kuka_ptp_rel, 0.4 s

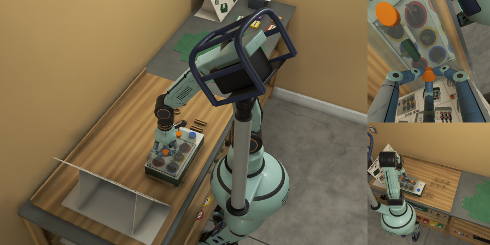R joints -21 2 137 -1 36 -99, 285 118 1022, -1 2 -100, -51 86 2, 22, tips 0 -18 146, 16 9 146, -17 11 146. Torso joints 314. Base. Camera -232 1050 2313, 29 -63 -72, -90 -44 2

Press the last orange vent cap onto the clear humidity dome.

PTP_REL {A1 0.18, A2 0.97, A3 0.35, A4 0.00, A5 -1.31, A6 -0.17}
GRIP(6.8)
